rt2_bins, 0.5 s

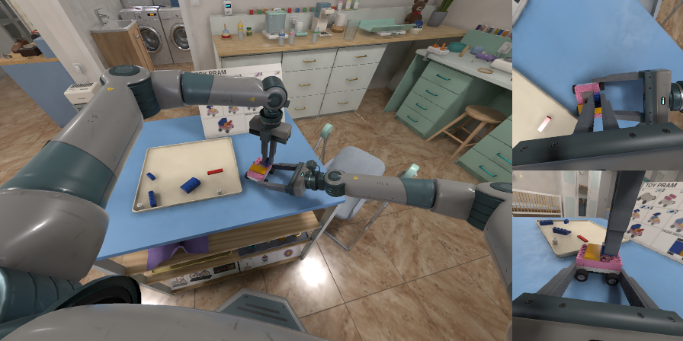R 594 68 821, 25 91 -34, 96 -27 0, 95. L 611 68 888, 0 0 -100, -26 -96 0, 15. Base. Head 12 49. Camera 133 15 1378, 64 13 -75, 20 -98 0

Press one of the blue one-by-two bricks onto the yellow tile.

0 128 128 128 128 128 128 86 128 128 117 128 128 126 255 128 128 128 128 128
